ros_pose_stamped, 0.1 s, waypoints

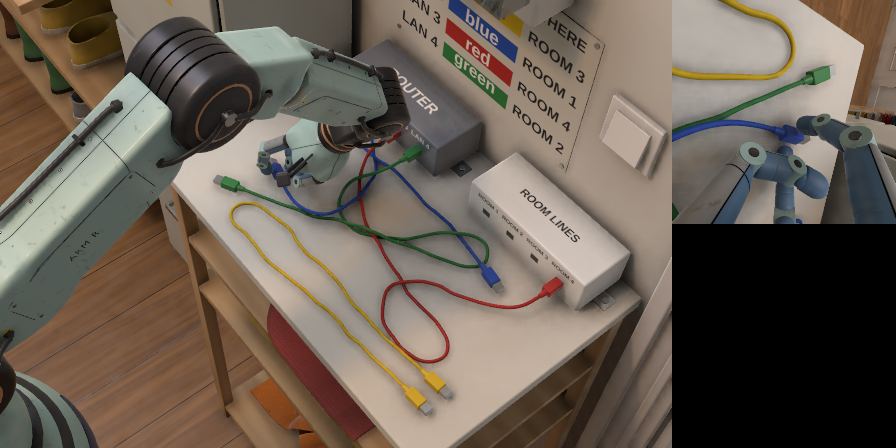R 456 284 17, -38 40 -83, 12 91 38, 33, tips 0 28 103, 20 11 146, -19 12 146. Base. Camera 156 -559 1149, 24 53 -82, 91 -42 0
pose: {position: {x: 0.4556, y: 0.2841, z: 0.0170}, orientation: {x: -0.021, y: -0.957, z: -0.205, w: 0.204}}
gripper: {position: 0.0327}
thumb: {thumb_x: 0.0000, thumb_y: 0.0282, thumb_z: 0.1027}
index: {index_x: 0.0198, index_y: 0.0111, index_z: 0.1463}
middle: {middle_x: -0.0187, middle_y: 0.0120, middle_z: 0.1462}
base: {forward: 0.0000, left: 0.0000, turn_left: 0.000}

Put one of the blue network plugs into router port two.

pose: {position: {x: 0.4543, y: 0.2849, z: 0.0156}, orientation: {x: -0.021, y: -0.957, z: -0.206, w: 0.204}}
gripper: {position: 0.0330}
thumb: {thumb_x: 0.0000, thumb_y: 0.0281, thumb_z: 0.1028}
index: {index_x: 0.0158, index_y: 0.0092, index_z: 0.1468}
middle: {middle_x: -0.0212, middle_y: 0.0105, middle_z: 0.1472}
base: {forward: 0.0002, left: -0.0007, turn_left: 0.000}
